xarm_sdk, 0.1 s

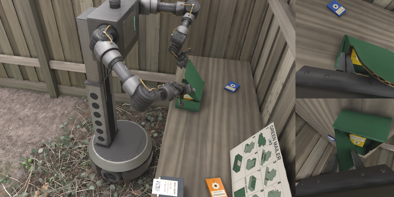R 535 -45 949, 36 76 -54, -82 -1 -57, 41. L 499 159 949, 55 0 -83, 8 -100 6, 2. Base. Camera 628 -1322 1948, -21 73 -65, 96 28 1
right.set_servo_cartesian([535.2, -45.0, 948.5, -133.4, 38.6, -56.1])
right.set_gripper_position(313)
left.set_servo_cartesian([499.1, 158.7, 948.9, 176.2, -33.5, 6.5])
left.set_gripper_position(15)
base.move(0.0, 0.0, 0.0)

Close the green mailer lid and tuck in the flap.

right.set_servo_cartesian([538.4, -25.0, 950.8, -130.0, 42.4, -50.9])
right.set_gripper_position(188)
left.set_servo_cartesian([499.2, 157.7, 949.0, 176.0, -33.8, 6.2])
left.set_gripper_position(0)
base.move(0.1, 0.0, 0.0)
